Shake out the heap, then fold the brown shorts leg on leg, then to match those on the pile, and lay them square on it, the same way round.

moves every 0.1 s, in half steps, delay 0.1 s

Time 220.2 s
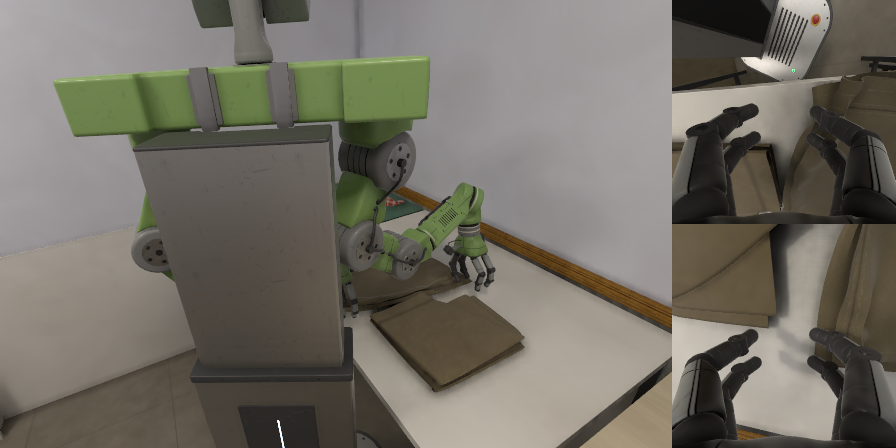C526 R596659465511598483454520587056t518464647i518536647m482536647r482464647e532608426 L499659440510599487467516593057t518536647i518463647m482464647r482536647e426622420

R501482494 L498486500
R499476494 L498484500
R499472494 L498480498
R499468496 L498476498
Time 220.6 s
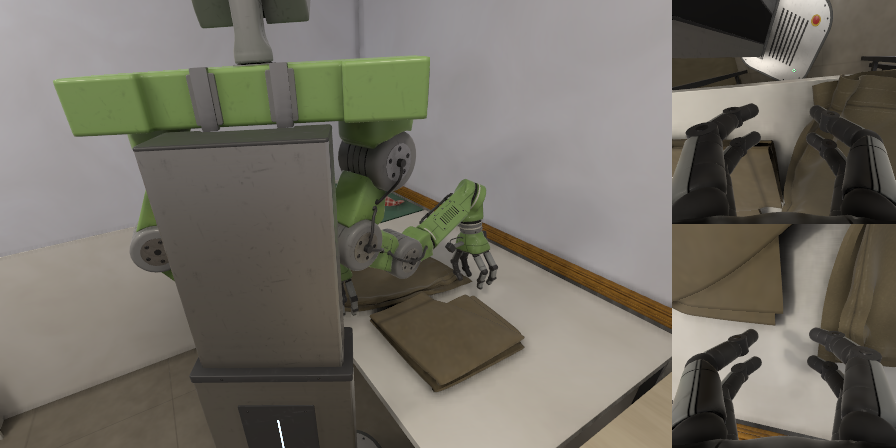C526 R596655464511598483454520587056t518464647i518536647m482536647r482464647e532607425 L499657440510599487467516593057t518536647i518463647m482464647r482536647e426621421

R499466496 L498476500
R499464496e504490503 L498474500
R500464498 L498474500
R500478498 L498484500
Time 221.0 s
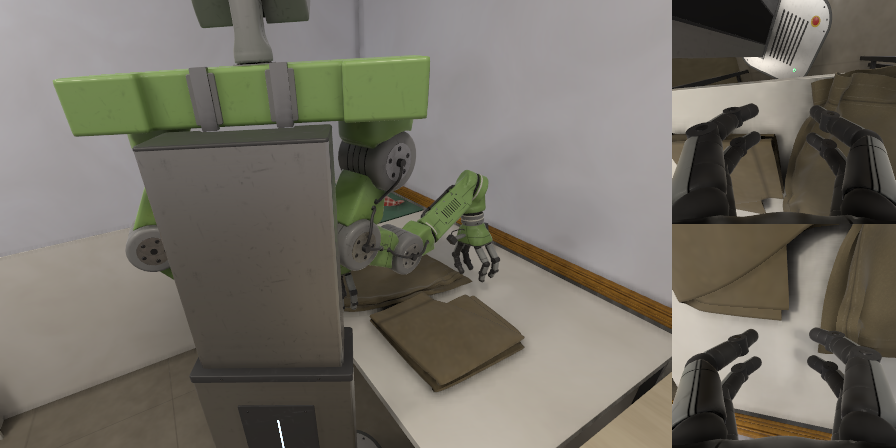C526 R597648464511598483454520587056t518464647i518536647m482536647r482464647e532604426 L499651441510599487467516593057t518536647i518463647m482464647r482536647e427618421

R498492498
hold
hold
hold
